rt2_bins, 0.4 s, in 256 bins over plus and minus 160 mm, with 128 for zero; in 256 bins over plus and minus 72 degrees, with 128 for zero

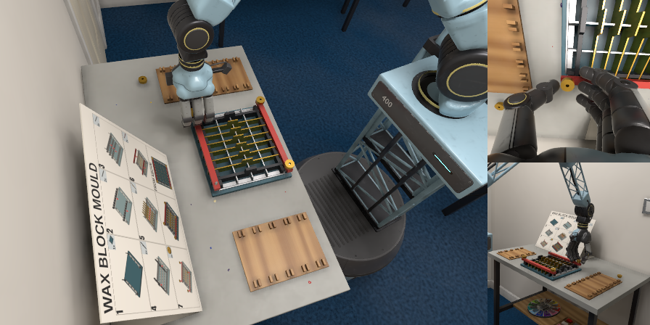R 611 -316 872, 0 0 -100, 16 99 0, 34, tips 0 -29 176, 30 27 178, 0 28 178, -30 27 178. Camera 836 243 1610, -32 -40 -86, -88 46 11

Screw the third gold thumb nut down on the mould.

0 128 128 128 128 128 205 198 128 128 128 128 128 128 128 128 128 128 128 128
